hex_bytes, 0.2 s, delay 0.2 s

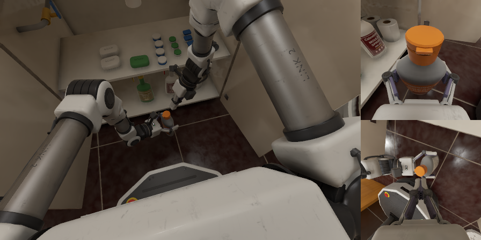R -28 628 382, -41 90 -18, 73 44 52, 0. L -44 773 386, 76 37 53, 57 0 -82, 80. Camera 981, 0 89 45, 100 0 0

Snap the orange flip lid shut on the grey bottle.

800800800800800800FFF7E36767909B07FA74845D
